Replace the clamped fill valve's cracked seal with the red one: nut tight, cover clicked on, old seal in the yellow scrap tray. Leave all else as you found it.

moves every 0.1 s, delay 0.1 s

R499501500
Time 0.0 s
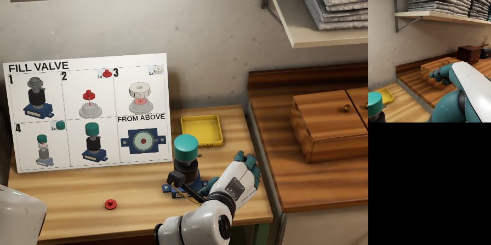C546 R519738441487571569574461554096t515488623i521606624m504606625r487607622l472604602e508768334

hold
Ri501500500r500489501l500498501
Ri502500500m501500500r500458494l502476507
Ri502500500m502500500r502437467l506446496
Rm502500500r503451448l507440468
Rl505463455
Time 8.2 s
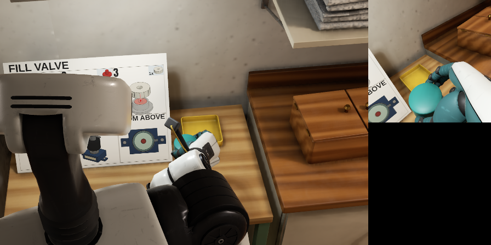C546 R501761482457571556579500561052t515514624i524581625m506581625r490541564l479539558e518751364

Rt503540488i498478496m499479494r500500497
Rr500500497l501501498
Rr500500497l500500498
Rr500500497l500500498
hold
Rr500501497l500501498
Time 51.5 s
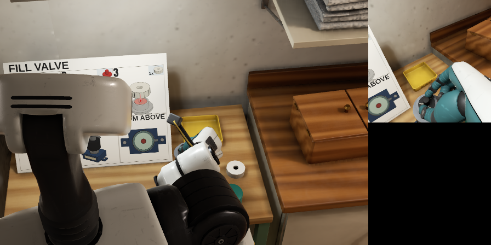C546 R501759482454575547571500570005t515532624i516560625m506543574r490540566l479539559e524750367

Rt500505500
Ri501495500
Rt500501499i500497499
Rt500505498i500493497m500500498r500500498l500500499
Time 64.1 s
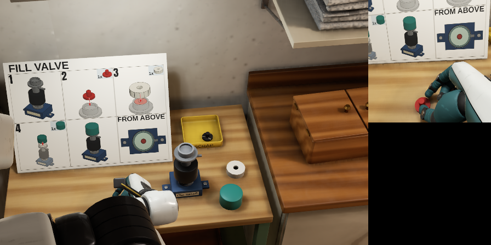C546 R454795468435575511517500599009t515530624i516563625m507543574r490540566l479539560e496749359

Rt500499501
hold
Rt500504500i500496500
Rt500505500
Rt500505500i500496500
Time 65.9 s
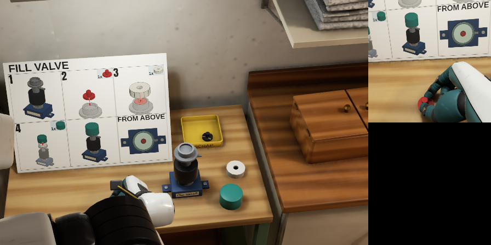C546 R453796468435575512517500599000t515535624i516558625m507544568r490541561l479540555e495750359

R501481499499504499500
R501468498498510498500
R507460499498516498500
R516460502498519497500
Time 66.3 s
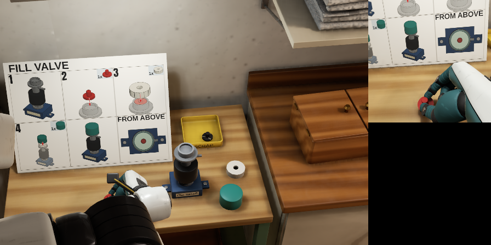C546 R454787468438577516526501597000t515535624i516558625m507544568r490541561l479540555e494750356

R525464505498520497500t501506498i501494498m500500499
R533467508497520497500t501507498m500500498r500501499l500500499
R538470509497519497500i501493498r500501498
R541472510497519497500t501508498i501492498m500500497r499501498l500501498
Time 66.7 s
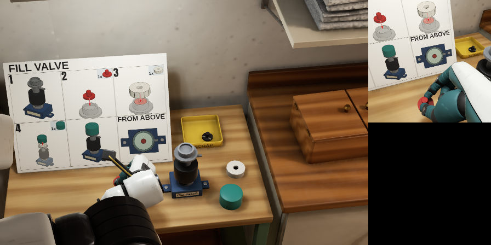C546 R464772470447580529552503586000t515536624i516558625m507544567r490541560l479540554e497749358

R542473510497520497500t501509498r499501497
R543474510497520496500i501492497m500501498l500501498
R543473511497520496500m500501498r500501498
R542474511497520496500
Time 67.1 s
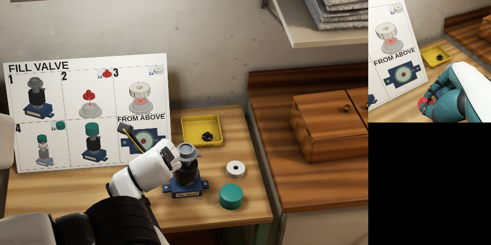C546 R481761475460583539573503568000t515536624i516557625m507545564r490543557l478542552e506746366

R541476510498520497500
R540479509498520497500
R533489508497518497500
R521504505497515497500
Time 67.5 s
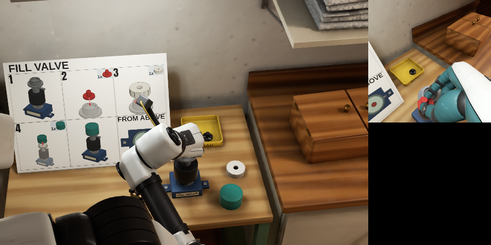C546 R498752479476586545589501545000t515536624i516558625m507545563r490543556l478542551e511742375

R509512502498510498500
R503508500499505499500t501505498i501494498
Rt501504499i501496499m500499502r500499501l501499501
Rm500499503r500499502l501499502
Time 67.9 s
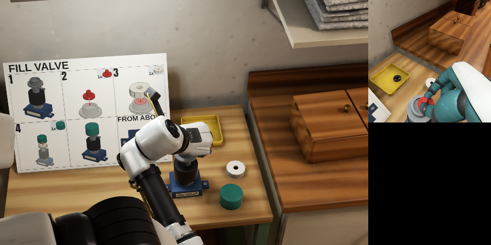C546 R501754480483587546594500534001t515536624i516558625m507545563r490543556l478542551e507743377

Rm500499503r500499503
R502501500m500500502l500499502
R501503503
R500506505500500499500
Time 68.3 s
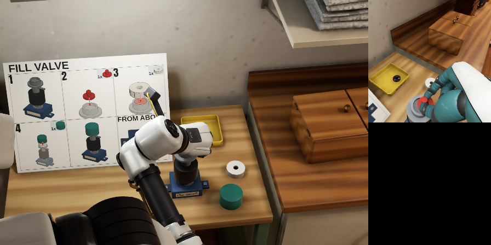C546 R501754480483587545594500534000t515536625i516558626m507544567r490542559l479540554e507743377

R500507505
R500507503
R501506501
R501505500
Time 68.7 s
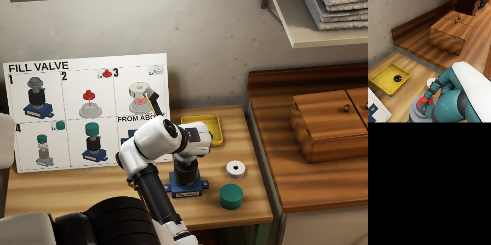C546 R501757482484588545594500534001t515536625i516558626m507544567r490542560l478540554e504744378

R501504500
R501504501501500501500
R502505499505500503500
R503505496510500504500
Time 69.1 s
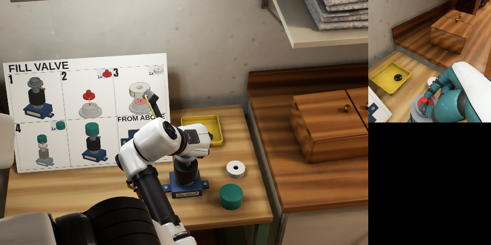C546 R501758482483587546594500534000t515536625i516558626m507544567r490542560l478540554e505744376

R504506495513500505500
R503506495513500505500t501506498i501494498
R503504497509500504500i501493498
Rt501507498m500500499r500500499l500501499
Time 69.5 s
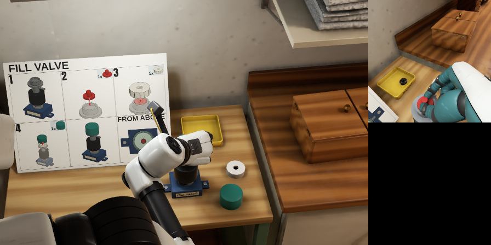C546 R501760481478577560594500534000t516536624i516558625m507544567r490542560l478540554e510744368

Rt500507498i500492498m500500498r500501498
Rl501501498
Rm500501498r500501498
R501502499t501504499i501496499m500501500r500500499l500500499
Rt501500500i501500500m500500501r500499501l499500501
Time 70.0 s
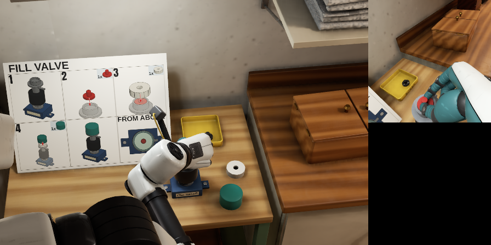C546 R501760481478576561594500534001t516536624i516558626m507545565r490542557l478541552e510744368

Rt500498500i500502500
Rt500496500i499504500r500500501
Rt499491500i498509499m500500502r500500502l500500502
Rt499489500i499510499m500498504r500498503
Rt499491500i499510499m499499504r500498504l501498503
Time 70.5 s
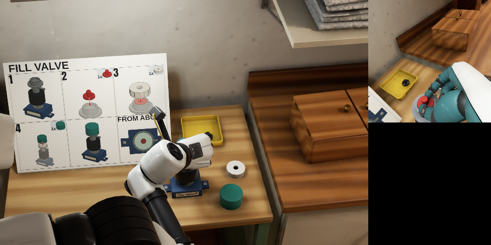C546 R501760481478576561594500534010t516529624i515564625m507544568r490541560l477541555e510744367

Rt498494500i499508500m499499504r500498503l501498503
R502496500t499500500i499502501r500500502l501500502
R502487499t500502500i500498501m500500502r500500502l501500502
R502479500500497498500i500496500m500500502r500500502
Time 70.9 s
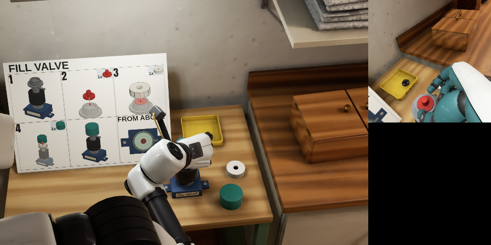C546 R501758481478576561594500534017t515525624i515571625m506543571r490540564l479540558e511744368

R503475501498490495500r500500502
R506480503496485493500i500498500m500501502l500500501
R512490504496483492500r500501501
R516500506496483492500
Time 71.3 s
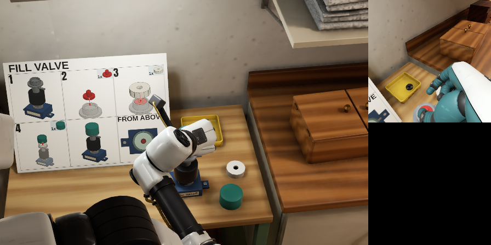C546 R503750482475580554586494550015t515526624i515568625m506543574r490540566l479539559e522737371

R520506508496483492500
R517507507497487494500
R510504504498493497500
hold
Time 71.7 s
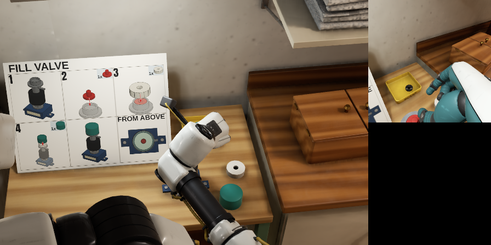C546 R508752485473585545575490565015t515526624i515568625m506543574r490540566l479539559e534728372

hold
hold
R502501499t500499500i500501500m500500501
Rt500491502i500511502m499501510
Rt500478502i504524502m498514535
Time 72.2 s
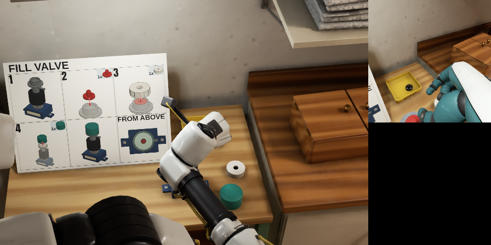C546 R508752485473585545575490565016t515525624i515569626m506543575r490540566l479539559e534728372

Rt500469500i504530499m499537547
Rt500472497i506524497m499557537
Ri506514497m502543515
Rt500492498m502528502
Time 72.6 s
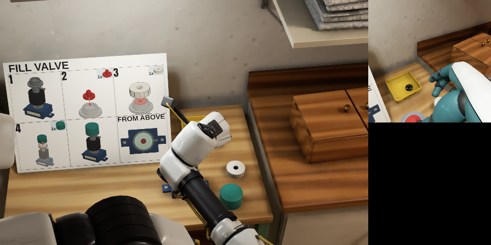C546 R508752485473585545575490565089t515493624i520603625m505589626r490540566l479539559e534728372

Rm501511499
hold
hold
R504493500499495497500t500516501i500488501m500488500
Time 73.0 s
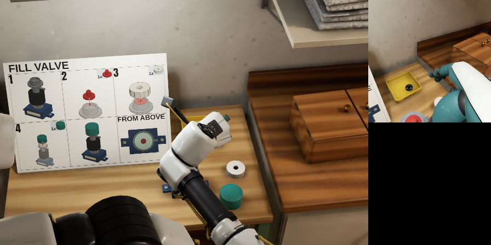C546 R508752485473585545575490565096t515488623i524605624m506606625r490540566l479539559e534728372

R506488502498489494500
R513494505497485493500t500514501i500488500m500488500
R519506508496483492500t500505500i500490500m500489500
R523514510496483492500t500505500i500496500m500495500
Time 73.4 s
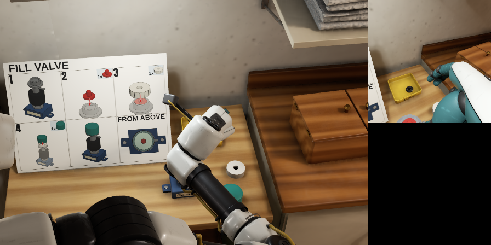C546 R511750486473589537563487576073t515504625i524591625m506592625r490540566l479539559e543717374

R524518510496483492500i500496500m500495500
R525520510496483492500t500504500i500499500m500499500
R525521511496483491500t500501500i500498500m500498500
R524523511496483491500t500504500m500498500r500500499
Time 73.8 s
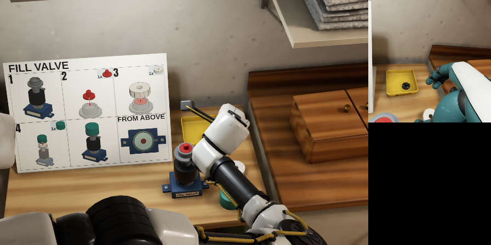C546 R521757490476594525541486590063t515509624i524586626m506587625r490540566l479539559e544714377

R523524511496483492500t500499500m500499500r499500500
R522524510496482491500t500499500
R520525509496482491500
R516527507496483491500
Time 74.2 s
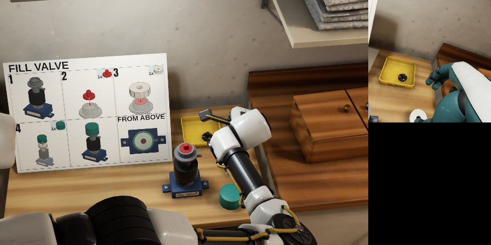C546 R530767494483598514516489598062t515509624i524585626m506585625r490540566l479539559e538718383

R513529506496483491500r501500500
R509531504497482491500
R505532503497482491500
R502532501496484491500
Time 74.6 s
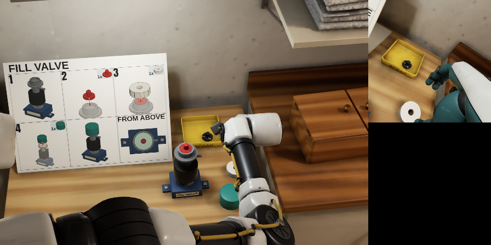C546 R535779496492600505491494599062t515509624i524585626m506585625r490540566l479539559e529722392

R500528500497486492500
R500518499498491495500
R501507499
hold
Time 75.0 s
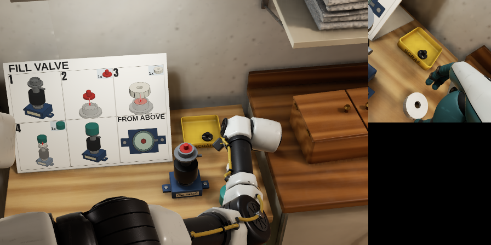C546 R534788496500600500474500597062t515509624i524585626m506585625r490540566l479539559e523723398

hold
hold
R501510500t500503500i500499500m500498500
R501520499t500509500i500496500m500495500r500500498l500500499
